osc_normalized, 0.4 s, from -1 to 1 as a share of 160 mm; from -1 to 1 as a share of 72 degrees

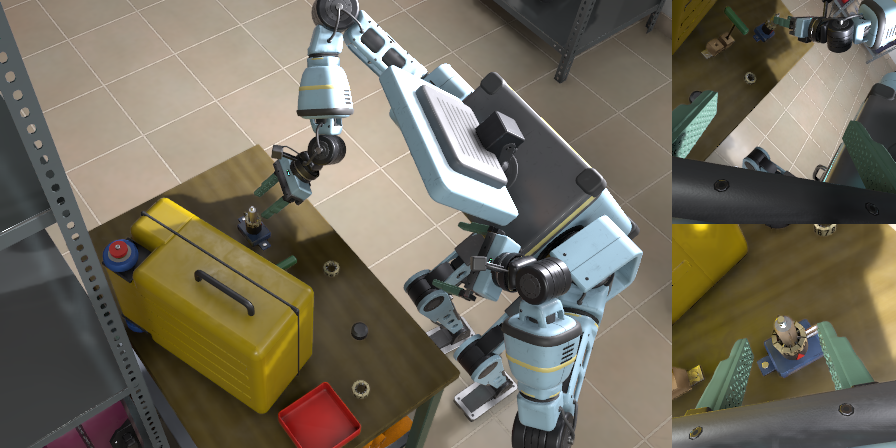R 503 -349 115, 72 -17 -68, -24 -97 -1, 57. L 342 116 376, 20 -81 -55, -77 -47 42, 110. Base. Camera 1002 672 1630, -33 -48 -82, -85 53 4

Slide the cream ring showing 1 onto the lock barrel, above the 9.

[-0.007, 0.001, 0.012, 0.000, 0.000, 0.000, -0.04, 0.000, 0.000, 0.000, 0.000, 0.000, 0.000, -1.00, 0.000, 0.000, 0.000]
